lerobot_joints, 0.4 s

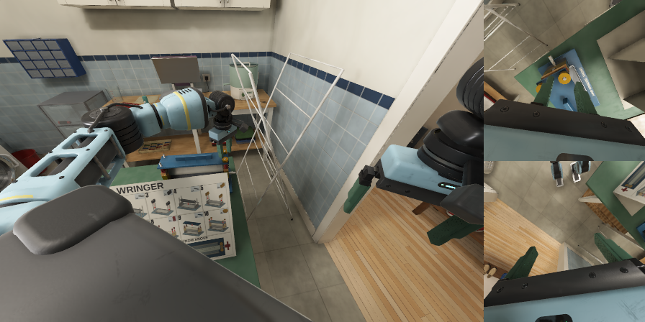R joints 102 29 -62 116 -76 115 -90, 346 -116 1193, 0 0 -100, 0 100 0, 110. L joints 101 44 -92 72 -90 89 -71, 560 349 1031, -1 1 -100, -99 15 1, 40. Torso joints 504. Base. Head 27 40. Camera 107 38 1439, 68 35 -64, 45 -89 0
{"right_j1.pos": 102.0, "right_j2.pos": 29.4, "right_j3.pos": -62.2, "right_j4.pos": 116.4, "right_j5.pos": -75.6, "right_j6.pos": 114.7, "right_j7.pos": -89.6, "right_grip.pos": 100, "left_j1.pos": 101.1, "left_j2.pos": 44.3, "left_j3.pos": -91.7, "left_j4.pos": 71.9, "left_j5.pos": -89.5, "left_j6.pos": 89.0, "left_j7.pos": -71.1, "left_grip.pos": 37, "t1.pos": 503.9, "forward.pos": 0.0, "left.pos": 0.0, "turn_left.pos": 0.0, "pan.pos": 27.0, "tilt.pos": 40.0}

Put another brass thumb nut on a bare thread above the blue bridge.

{"right_j1.pos": 102.0, "right_j2.pos": 29.4, "right_j3.pos": -62.2, "right_j4.pos": 116.4, "right_j5.pos": -75.6, "right_j6.pos": 114.7, "right_j7.pos": -89.5, "right_grip.pos": 100, "left_j1.pos": 102.0, "left_j2.pos": 44.3, "left_j3.pos": -91.4, "left_j4.pos": 71.8, "left_j5.pos": -89.2, "left_j6.pos": 90.2, "left_j7.pos": -71.1, "left_grip.pos": 37, "t1.pos": 503.9, "forward.pos": 0.0, "left.pos": 0.1, "turn_left.pos": 0.0, "pan.pos": 27.0, "tilt.pos": 39.9}
